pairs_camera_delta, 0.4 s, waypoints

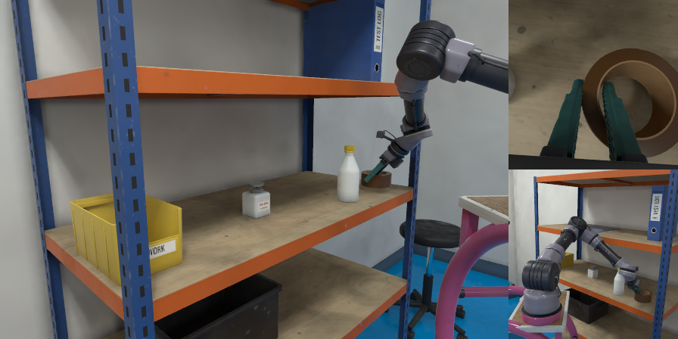R 432 33 1345, -46 68 57, 68 -14 71, 22. Camera 339, -1 -98 -18

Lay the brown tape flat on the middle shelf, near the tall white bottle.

position x=+0 y=+23 z=+14 rotation rx=+0.0 ry=+0.3 rz=+0.0 grip=+24
